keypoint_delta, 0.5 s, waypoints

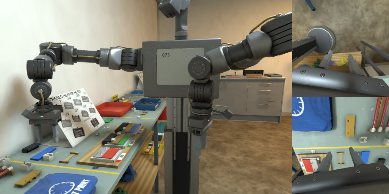R -409 316 785, 0 100 1, -100 0 4, 55. L 186 316 671, 0 100 1, -55 1 -84, 48. Base. Camera 461, 0 18 98, 100 2 0

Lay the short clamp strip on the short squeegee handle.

R501498503499500498499500498 L501499503498499499499500498 B514500500
